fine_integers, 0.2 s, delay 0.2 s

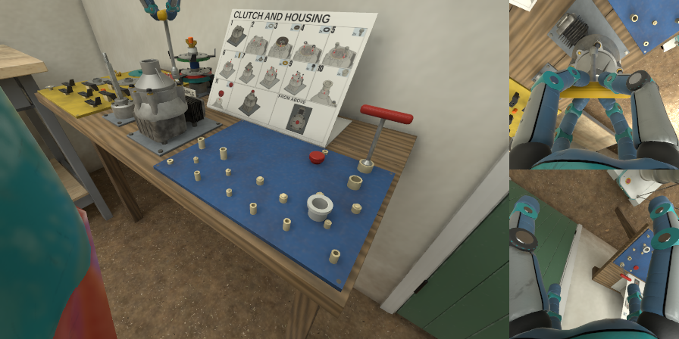R 383 -249 1301, 0 0 -100, 0 100 0, 126, tips 0 -73 123, 72 0 123, 0 72 123, -72 0 123. L 372 584 1067, 0 2 -100, 22 -98 -1, 19, tips 0 15 122, 16 0 122, 0 -17 122, -16 0 122. Base. Head 47 37. Camera 135 64 1089, 54 58 -61, 73 -68 0
38287,-24854,130119,3,-31400,-2,12610,0,-7256,12322,7237,0,12328,0,7238,12328,-7239,0,12327,37158,58438,106666,-31081,-3387,-8,1854,0,1520,12208,1567,0,12207,0,-1674,12200,-1580,0,12193,0,0,0,8233,6530

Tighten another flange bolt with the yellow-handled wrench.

38279,-24872,130114,3,-31407,-3,12610,0,-7253,12323,7235,0,12329,0,7235,12329,-7235,0,12329,37015,59993,107533,-26873,-16081,-120,382,-100,-183,11206,-255,700,11202,-600,344,11081,832,700,10688,-26,8,0,8221,6522
